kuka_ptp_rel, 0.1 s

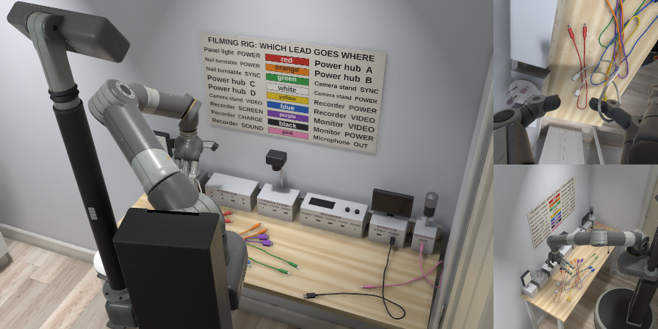R joints -52 58 -52 95 -102 -70 -5, 612 189 186, -4 8 -100, -100 -2 3, 47, tips 0 -37 160, 30 124 157, 0 33 160, -30 124 158. Torso joints 857. Base. Camera -809 -318 1312, 79 17 -59, 16 -99 -6

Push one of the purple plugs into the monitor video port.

PTP_REL {A1 -0.72, A2 -0.93, A3 -0.19, A4 -2.22, A5 -1.23, A6 -2.12, A7 2.64}
GRIP(42.6)
SET_thumb({thumb_x 0.0, thumb_y 1.0, thumb_z 0.1})
SET_middle({middle_x 0.0, middle_y -1.4, middle_z -1.2})
